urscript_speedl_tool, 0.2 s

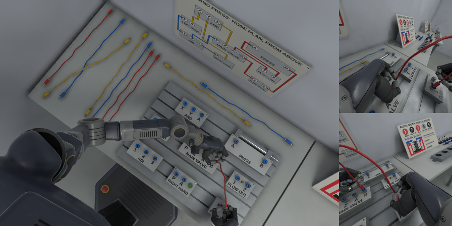R 202 1152 -123, -11 68 72, 99 0 15, 0, tips 18 36 107, 19 53 108, 6 43 74, -10 40 66, -22 39 60. L 189 1151 36, 22 68 -70, -96 0 -29, 0, tips 17 -36 107, 19 -54 109, 6 -44 74, -10 -40 66, -21 -39 59. Base. Camera 1237, 0 98 20, 100 0 0

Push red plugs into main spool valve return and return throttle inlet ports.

speedl(in_tool([-0.016, -0.001, 0.016, 0.00, 0.00, 0.00]), a=5) # right
rq_move(254) # right
set_thumb([0.000, 0.009, 0.000]) # right
set_index([0.002, -0.014, -0.004]) # right
set_middle([0.000, 0.000, 0.000]) # right
set_ring([0.000, 0.000, 0.000]) # right
set_little([0.000, 0.000, 0.000]) # right
speedl(in_tool([-0.018, -0.001, 0.021, 0.00, 0.00, 0.00]), a=5) # left
rq_move(254) # left
set_thumb([0.000, -0.005, 0.000]) # left
set_index([0.003, 0.013, -0.002]) # left
set_middle([0.000, 0.000, 0.000]) # left
set_ring([0.000, 0.000, 0.000]) # left
set_little([0.000, 0.000, 0.000]) # left
set_base([0.000, 0.000, 0.00])
